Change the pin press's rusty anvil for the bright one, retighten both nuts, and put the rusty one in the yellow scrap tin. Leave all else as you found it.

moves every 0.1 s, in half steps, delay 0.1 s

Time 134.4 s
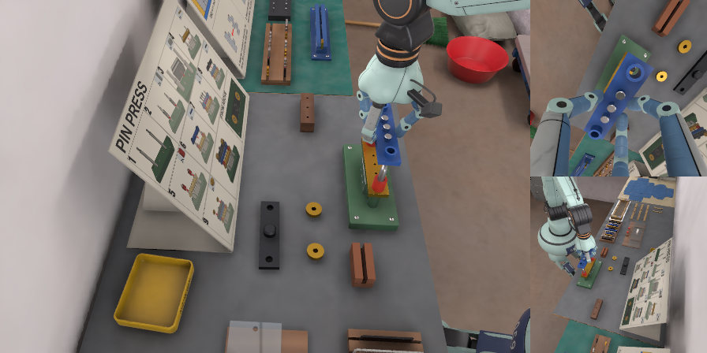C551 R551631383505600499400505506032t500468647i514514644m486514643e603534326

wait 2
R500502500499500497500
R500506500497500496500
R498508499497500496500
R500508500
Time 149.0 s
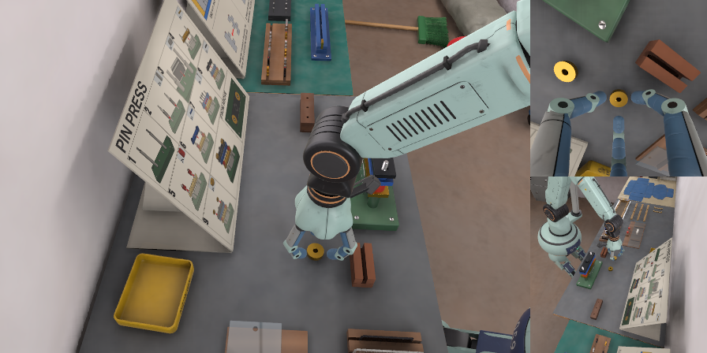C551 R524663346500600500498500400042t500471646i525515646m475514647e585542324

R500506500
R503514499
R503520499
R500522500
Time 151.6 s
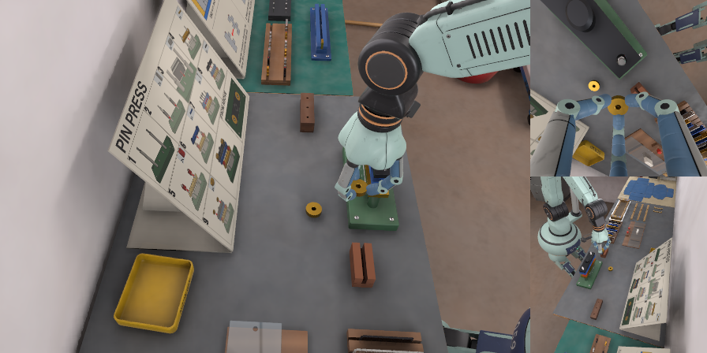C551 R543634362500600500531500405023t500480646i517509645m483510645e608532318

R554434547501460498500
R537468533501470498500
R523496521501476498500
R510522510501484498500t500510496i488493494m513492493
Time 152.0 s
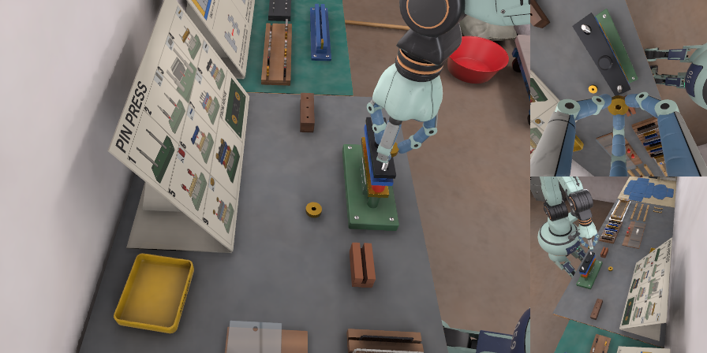C551 R552626369500600500553500415023t500480645i517509645m483510645e612530316

R504534502501490498500t500508497i491495496m510493495
R500524500
R500508500500498500500
hold
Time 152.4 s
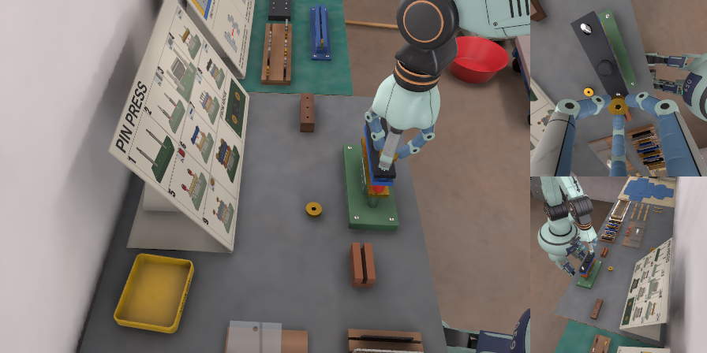C551 R553631370500600500557500418024t500479646i517509645m483510646e611531317

hold
R500502500
R499504497
R499506497
R500508500
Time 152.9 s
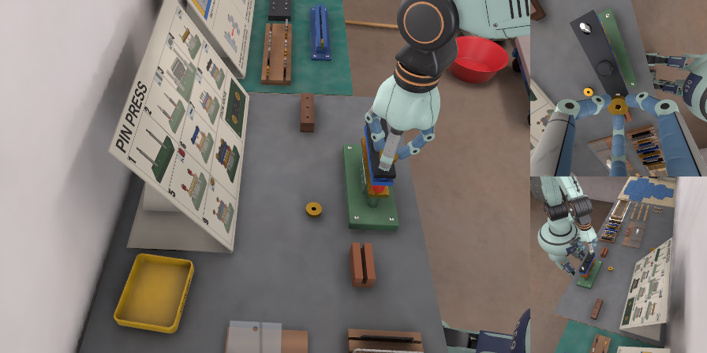C551 R553631369500600500557500418024t500479646i517509645m483510646e611531317

R500512500
R500514500
hold
hold
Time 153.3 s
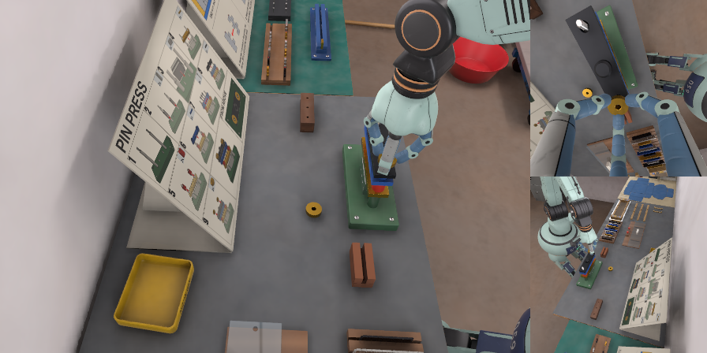C551 R553634369500600500557500418024t500479646i517509645m483510646e610531318

Rt500509496i491494495
hold
R500500500t500510496i490493495m511493495
R500506500m512493494
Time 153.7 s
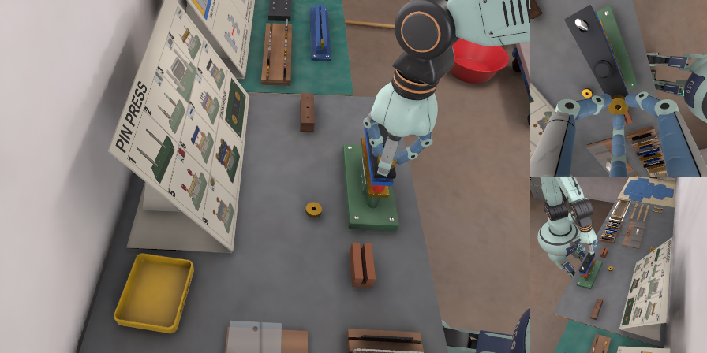C551 R553634369500600500557500418024t500479646i517509645m483510646e610531318

R500512500500504500500t500510495i489493494
R500510500500522500500m512492494
R500504500500544500500
R500502500500562500500t500512495i486493493m513490493
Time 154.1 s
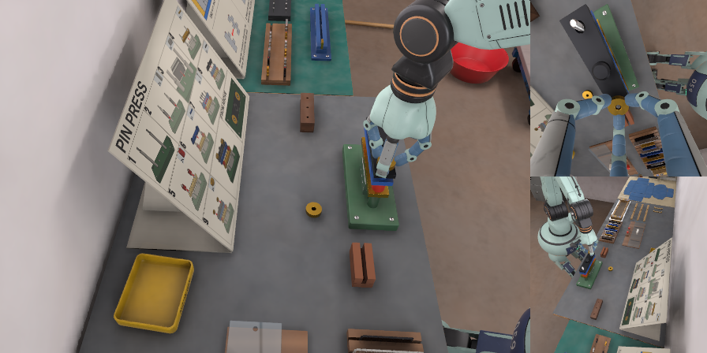C551 R552635369500600500547500412024t500480645i518509645m483511646e609531318

R500502500500576500500t500513494i484492491m515489491
R500502500500592500500t500515493i482491490m517488490
R500502500499604502500
R500502500497608501500m517488490
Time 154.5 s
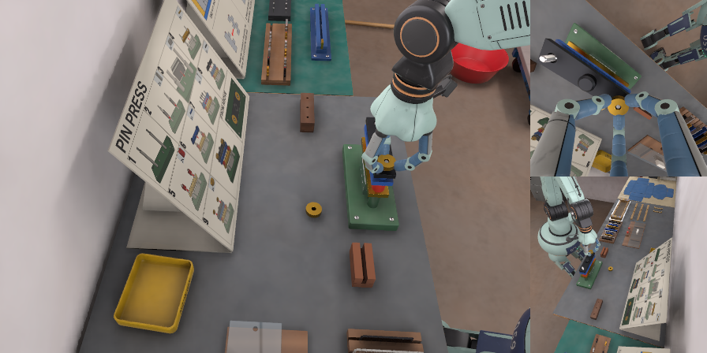C551 R552635369500600500488500401023t500480645i517509645m483510645e610531318

R500502500498610499500
R500502500500606500500
R501502498500608500500
R503502499498608499500
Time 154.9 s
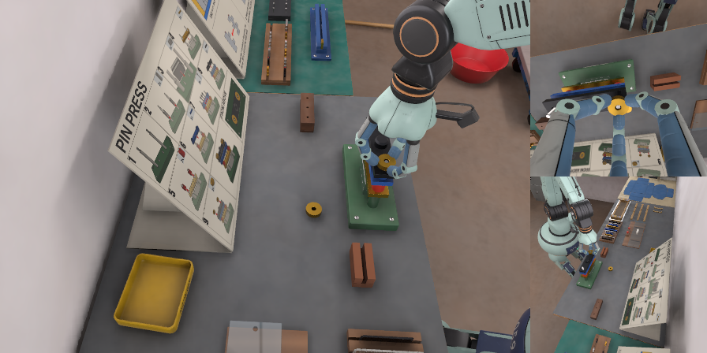C551 R552635369500600500419500441023t500480645i517509645m483510645e610531318

R502502501498608499500
R500502500499606502500
R501502498499610502500
R503502499498610499500
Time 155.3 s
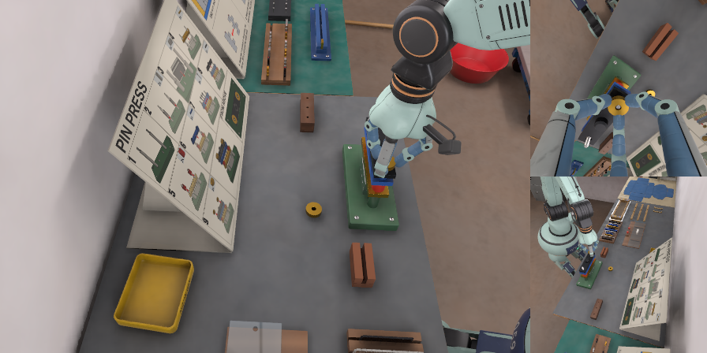C551 R552635369500600500402500519023t500480645i517509645m483510645e610531318

R501502498498608499500
R501502498500608500500
R503502499500610500500
R501502498499608502500
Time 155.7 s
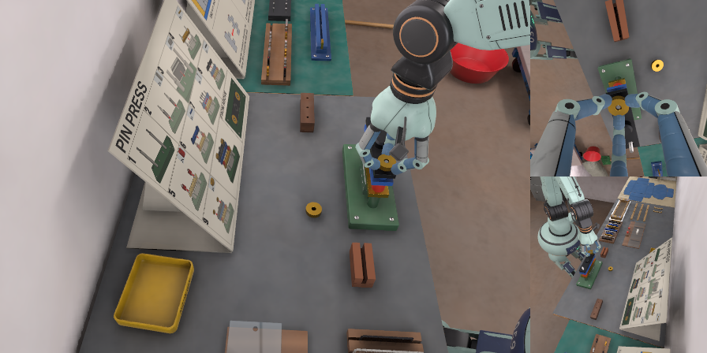C551 R552636370500600500448500585023t500480645i517509645m483511645e609531318

R501502498499606502500
R501502498498610499500
R501502498498608499500
R501502498500608500500
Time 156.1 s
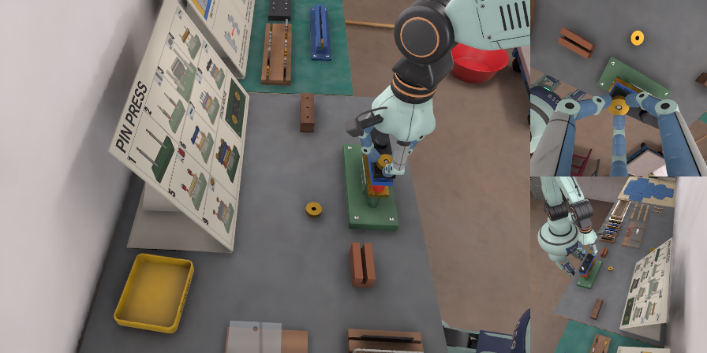C551 R552636370500600500526500597023t500480645i517509645m483511645e609531318

R501502498500610500500m517486490
R501502498499610502500
R501502498499608502500
R501502498500608500500
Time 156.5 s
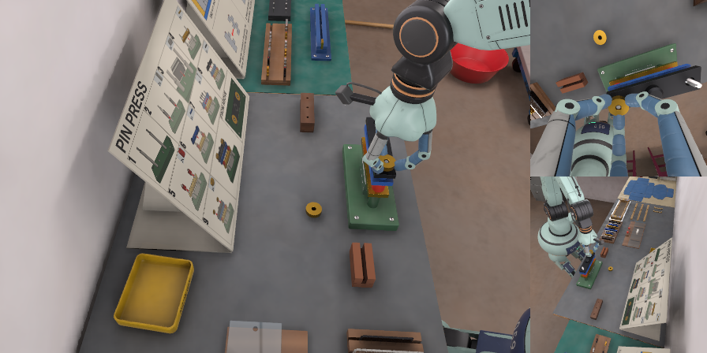C551 R552636370500600500589500546023t500480645i517509645m483510645e610531318

R501502498498608499500
R501502498498608499500
R501502498500602500500t500511495i486493493m512490493
R500502500500568500500t500504498i495498498m505497498
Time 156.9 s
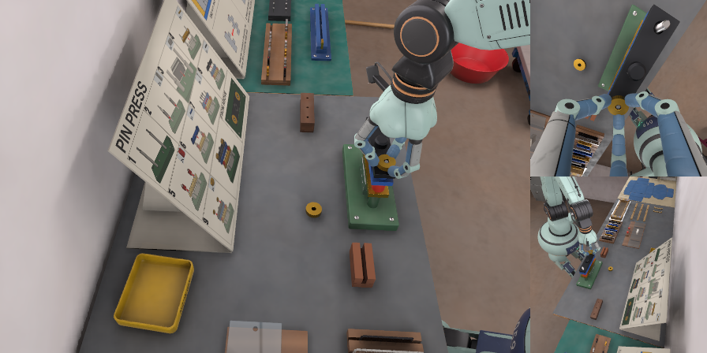C551 R553636369500600500595500468023t500480645i517509645m483510645e610531318

R500502500500520500500t500499500i501501500m499501500
R500502500500462500500t500497500i503502500m498502500
R500502500500414500500t500498500m498501500
R500502500500394500500
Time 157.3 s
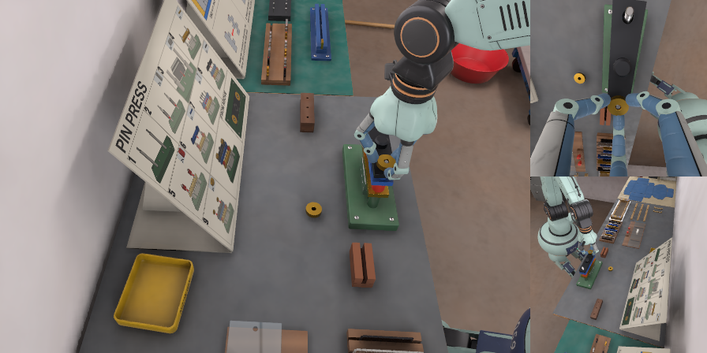C551 R553636369500600500595500469028t500477645i519511645m481511646e609531318

R500500500500388500500
R500500500502388501500t500499500i501501501m498501500
R500500500502392501500m497501500
R500500500500390500500t500498501i501501501
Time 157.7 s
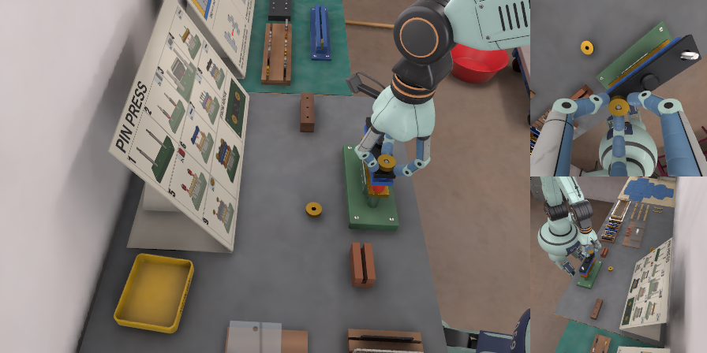C551 R553636369500600500587500550031t500476645i521511645m480512646e609531318

R500500500500390500500t500498501i501501501m498501501
R500500500500390500500i501501501
R500500500502390501500i501501501
R500500500502388501500
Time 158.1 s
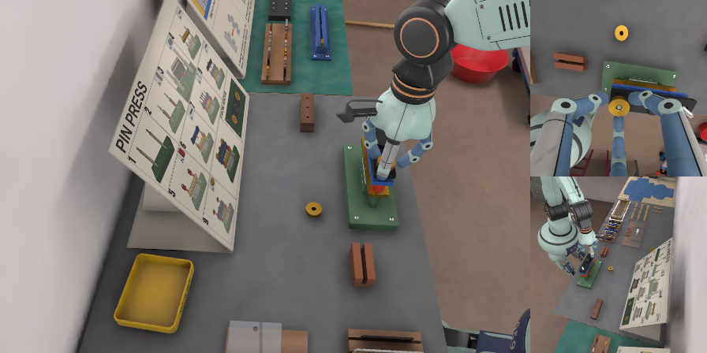C551 R553636369500600500520500598035t500474646i522513646m477513647e609531318

R500500500501392498500
R500500500501390498500
R500500500500390500500t500499500
R500500500500392500500
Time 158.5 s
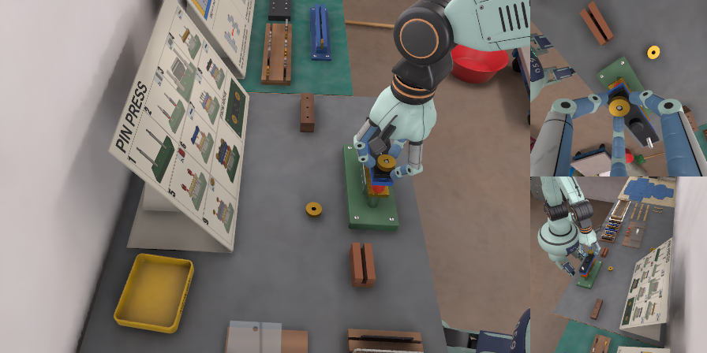C551 R553636369500600500442500581036t500474646i522513647m477513647e609531318

R500500500500390500500
R500500500500388500500
R500500500500390500500
R500500500502392501500
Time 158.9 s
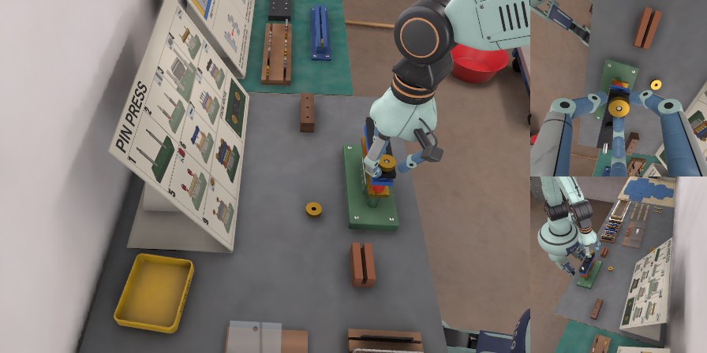C551 R553636369500600499401500511036t500473646i522513647m477513647e609531318

R500500500502392501500
R500500500503388499500
R500500500501390498500
R500500500500390500500
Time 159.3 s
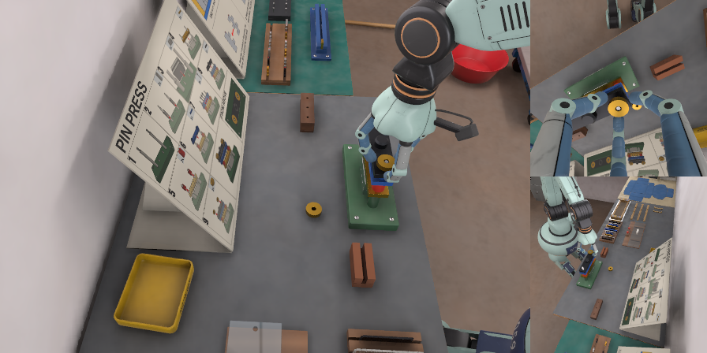C551 R553636369500600500425500434036t500473646i522513647m477513647e609531318

R500500500500388500500
R500500500502390501500
R500500500502392501500
R500500500501390498500
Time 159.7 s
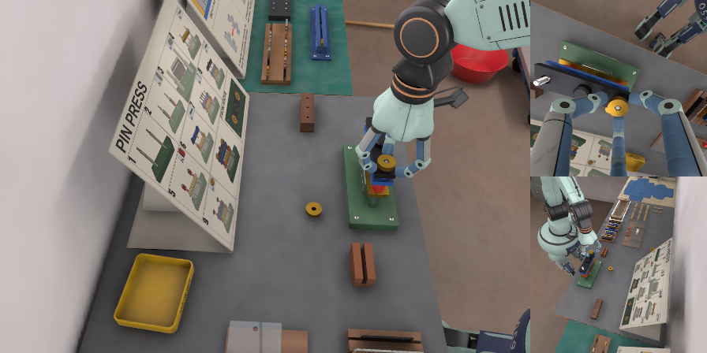C551 R553636369500600500499500400036t500473646i522513647m477513647e609531318

R500500500501398498500t500504500i495497500m505497500
R500500500500434500500
R500500500500472500500t500504501i495497500m505497500
Rt500504501i496498500m504498500
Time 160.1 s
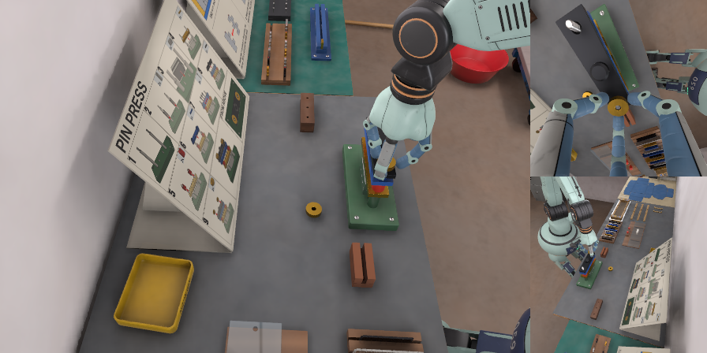C551 R553636369500600500556500417028t500477646i519511647m481511647e609531318

Rt500505500i499499500m501500500
Rt500506497i491495496m508495496
Rt500512494i483490491m516490491
Rt500514492i480488488m520488488
Rt500515492i479488487m521488488
R500500500499524502500t500516492i479487487m521488487
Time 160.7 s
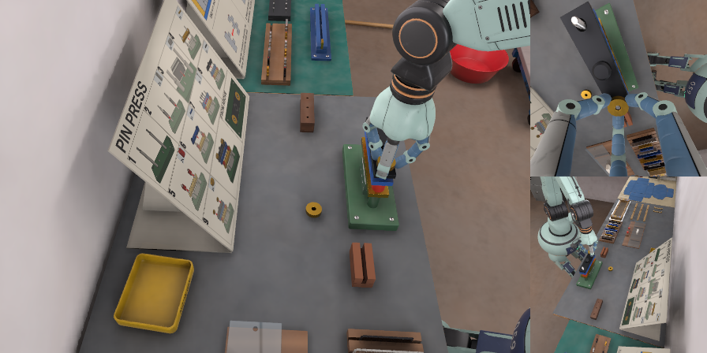C551 R553636369501600500557500418023t500479646i516510647m483509646e609531319

R500498500499568502500
R500498500500600500500i479488487
R500500500500610500500
R500498500500610500500
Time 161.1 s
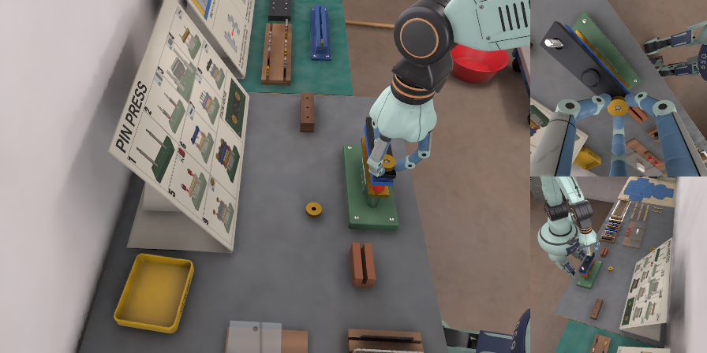C551 R552636369500600500506500400023t500479646i517509646m484510646e609531318

R500498500500610500500
R502500501500610500500
R502498501498610499500
R502498501498610499500
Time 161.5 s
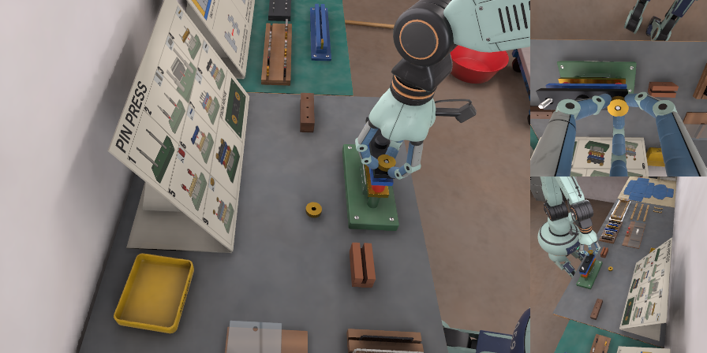C551 R552636369500600500431500428023t500480646i516509646m483510646e609531318

R503500499500612500500
R503498499500610500500
R503498499499608502500
R503500499499610502500
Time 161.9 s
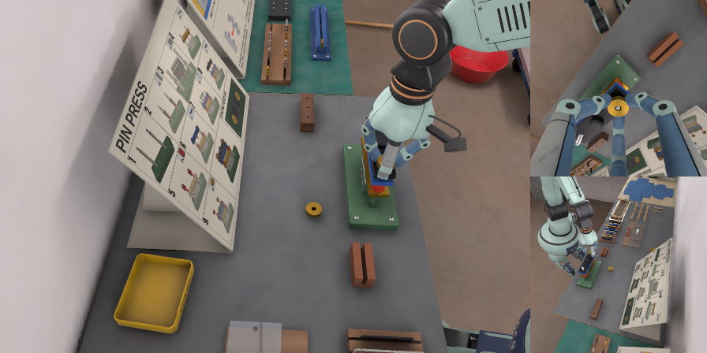C551 R552636370500600500400500503023t500480646i517509646m483510646e609531318

R503498499498610499500t500515493i478489487
R503498499498610499500
R501500498500608500500
R501498498500610500500
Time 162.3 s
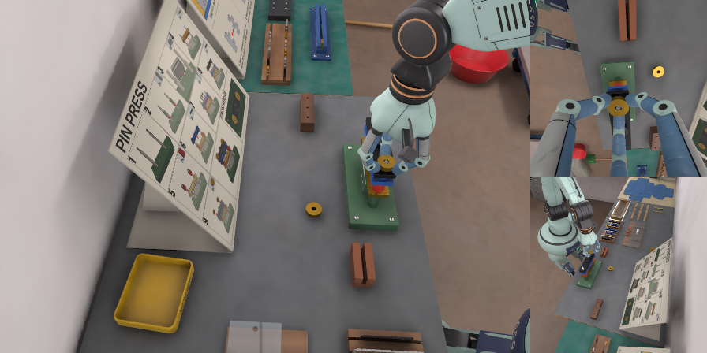C551 R552636370500600500435500576023t500480646i517510646m484510646e609531318

R501498498499610502500
R501500498499612502500
R501498498498610499500
R501498498498612499500
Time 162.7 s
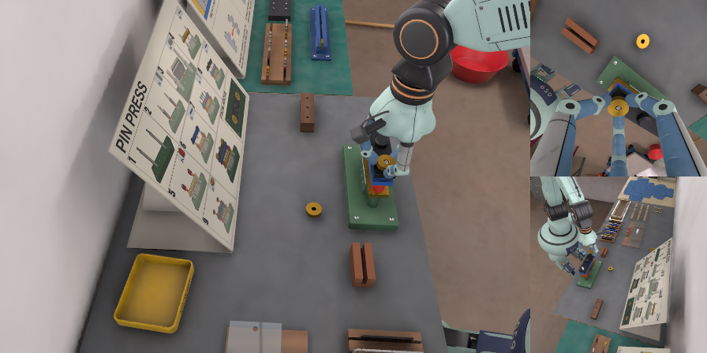C551 R552636370500600500513500599023t500480646i516510646m484510646e609531319

R501500498500612500500
R501498498499608502500
R501498498499610502500
R501500498500610500500
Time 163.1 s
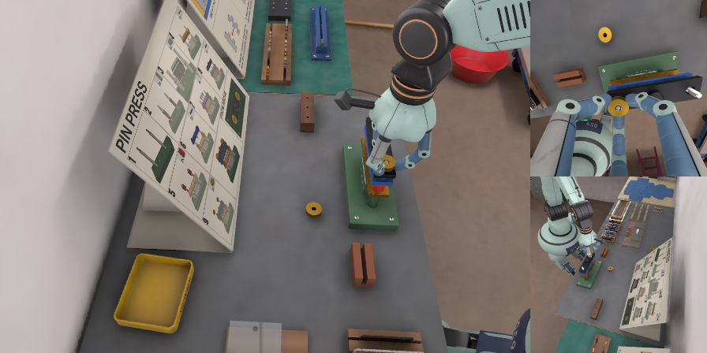C551 R553636370500600500582500557023t500480646i517510646m484510646e609531318

R499498497500610500500
R499498497498610499500
R500500500498610499500
R500500500500586500500t500508497i488494494m510493495
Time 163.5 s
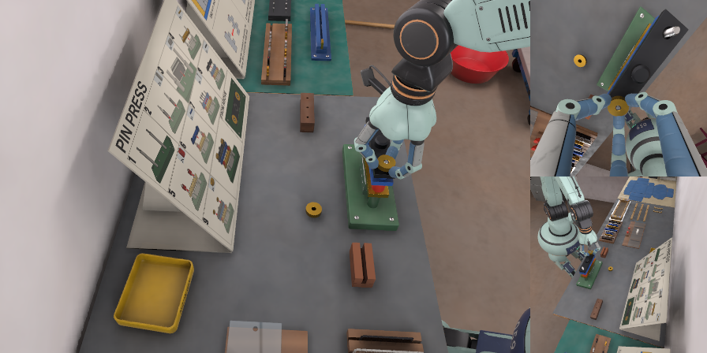C551 R553636369500600500597500477023t500480646i517509646m484510646e609531319

R500498500500546500500t500501500i500500501m501500500
R500498500500492500500t500498500i502501500m498501500
R500500500500434500500t500496500i503502500m497502500
R500500500500400500500t500496499i503502499m497502499
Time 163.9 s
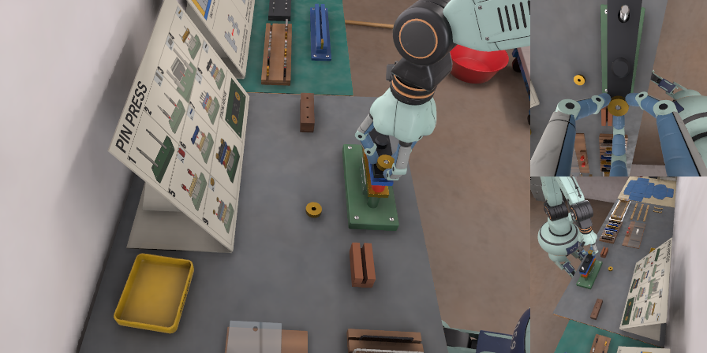C551 R553636369500600500592500461027t500477647i518511647m481511647e609531319

R500500500500390500500
R500500500502392501500t500499500i503502500m498501500
R500500500502390501500m498501500
R500500500500390500500i502501500m498501501
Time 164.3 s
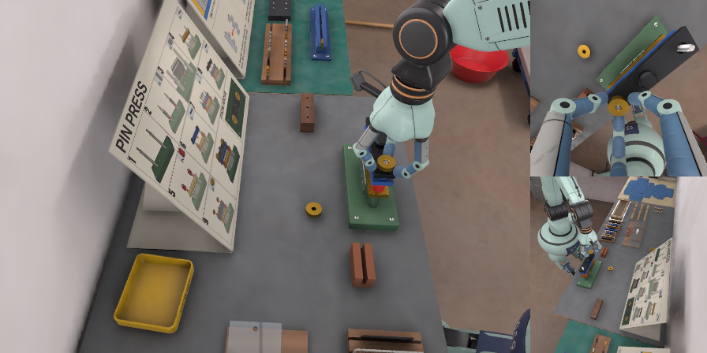C551 R553636369500600500591500541034t500474646i522513647m479512646e609531318

R500500500500390500500
R500500500500390500500t500499500
R500500500500390500500
R500500500500390500500
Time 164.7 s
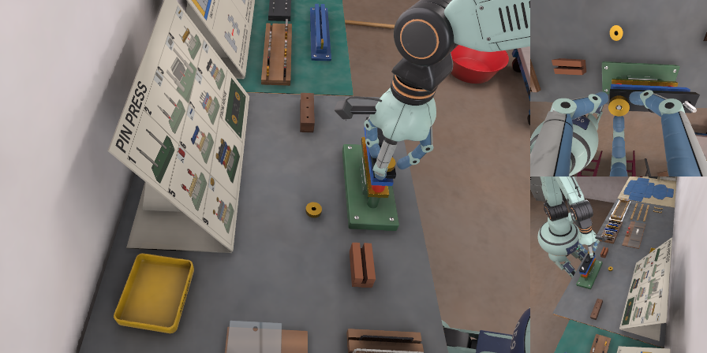C551 R553636369500600500530500595036t500474646i523513647m477513647e609531318

R500500500500392500500
R500500500500392500500
R500500500502388501500
R500500500503390499500
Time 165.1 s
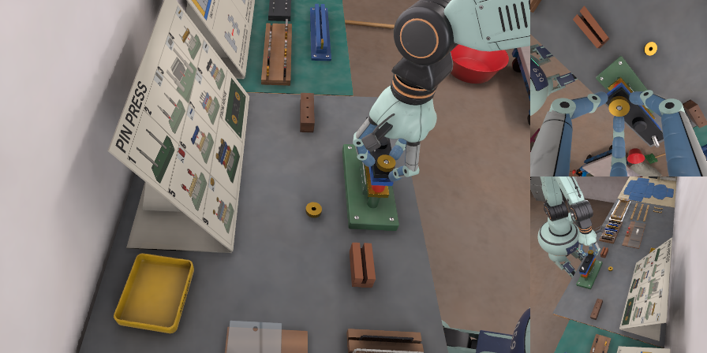C551 R552636369500600500450500587037t500473646i523513647m477513647e609531318

R500500500501392498500
R500500500500390500500
R500500500500390500500
R500500500500392500500
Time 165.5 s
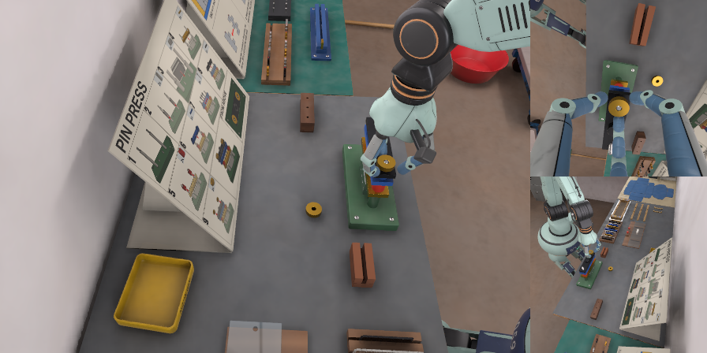C551 R553636369500600500402500522037t500473646i523513647m477513647e609531318

R500500500500390500500
R500500500503388499500
R500500500503390499500
R500500500500392500500
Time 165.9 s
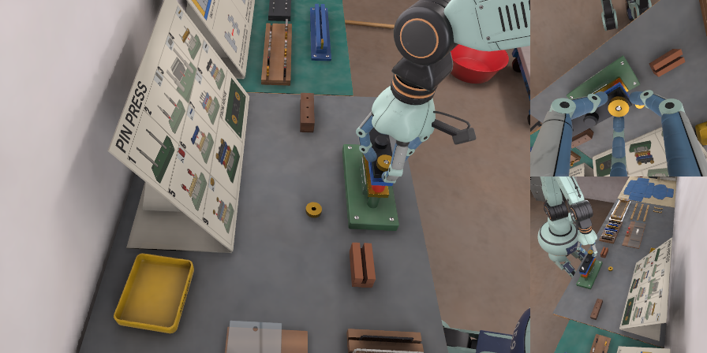C551 R553636369500600500419500441037t500473646i523513647m477513647e609531318

R500500500500392500500
R500500500500390500500
R500500500500388500500
R500500500502390501500
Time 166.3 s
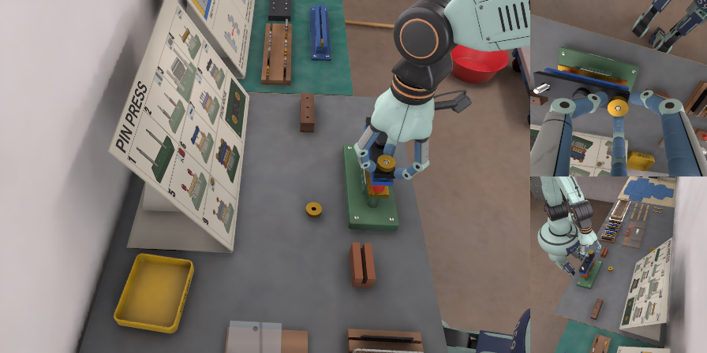C551 R553636369500600499488499401037t500473646i523513647m477513647e609531319

R500500500502388501500
R500500500501414498500t500504500i496497500m505497500
R500500500500454500500
R500500500500484500500t500504500i496498500m505497500
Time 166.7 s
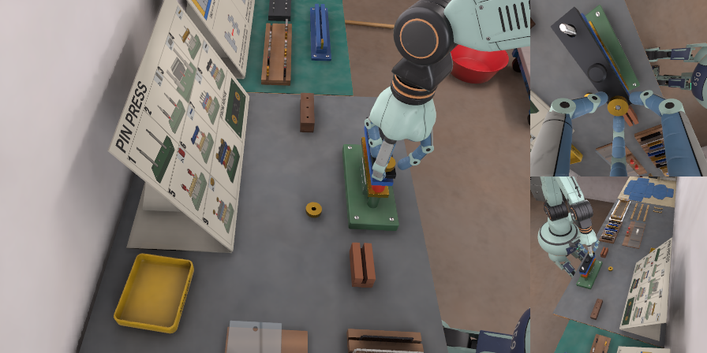C551 R552636369500600500555500416033t500475646i521512647m479512647e609531319

Rt500504501i496498500m504497500
Rt500504500i496498500m501499500
Rt500502499i496498499m505497498
Rt500507496i490494495m512493494
Rt500511494i485491491m517490490
Ri486492492m516491491
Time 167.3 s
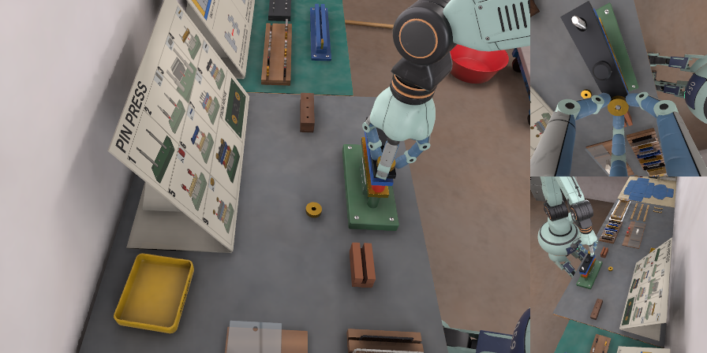C551 R553636369500600500558500418024t500479646i517510646m483509646e609531319

R500502500
Rm515492492
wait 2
R500500500500546500500
R500500500500592500500
